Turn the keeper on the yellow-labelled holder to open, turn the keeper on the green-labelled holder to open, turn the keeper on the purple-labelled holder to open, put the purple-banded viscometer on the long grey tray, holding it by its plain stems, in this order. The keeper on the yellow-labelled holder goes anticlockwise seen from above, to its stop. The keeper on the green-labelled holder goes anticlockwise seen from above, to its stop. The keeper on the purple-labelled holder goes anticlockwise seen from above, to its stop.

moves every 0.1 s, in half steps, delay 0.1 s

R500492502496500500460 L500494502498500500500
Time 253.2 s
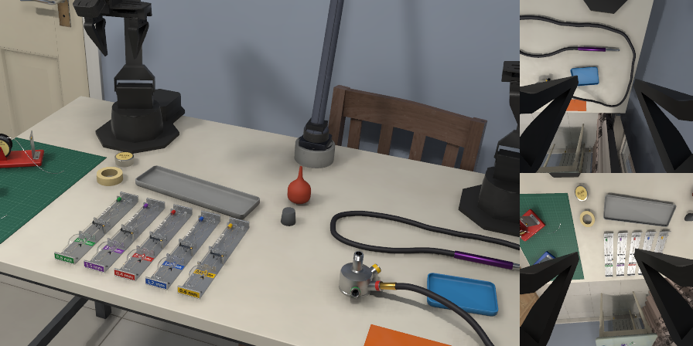C530 R431627583500600501593500464066 L625628513500600501593500464066

R504494496496500500460
R507496485494500501460
R517500470492500503461
R530504455490500503500
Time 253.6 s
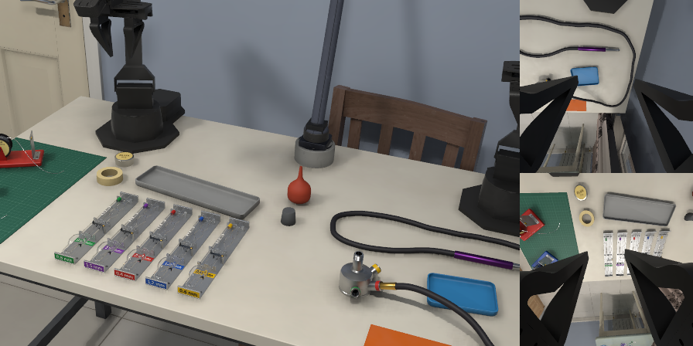C530 R431627582500600500593500464033 L625628513500600501593500464066

R543510438486500505500
R555518421484500505500
R568528405483500508500
R579538392481500508500
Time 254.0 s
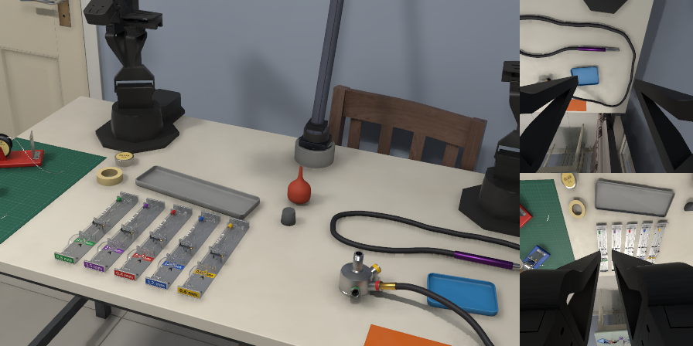C530 R439631571496600495593501463012 L625628513500600501593500464066

R584548386481500508500
R588558382480498506500
R586566384480498506500
R584572386478498506500
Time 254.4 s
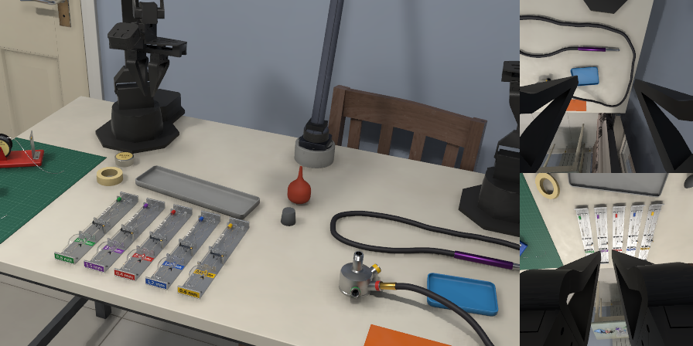C530 R450639556493599487593502463012 L625628513500600501593500464066

R582578390478500506500
R583580392478500506500
R581586396480500506500
R577590401480498506500
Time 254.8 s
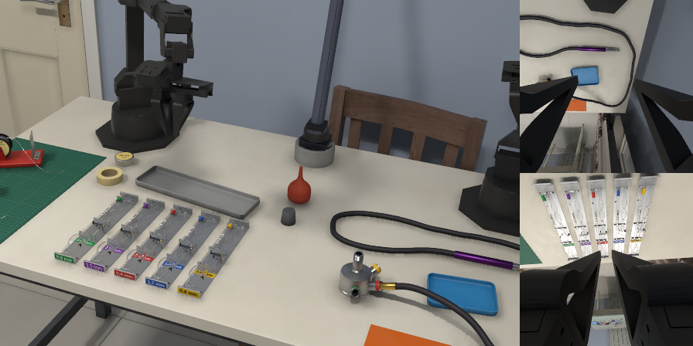C530 R462653540489597479593503462012 L625628513500600501593500464066

R574594405480498506500
R568598409480498506500
R563598420480500506500
R556594431480500506500
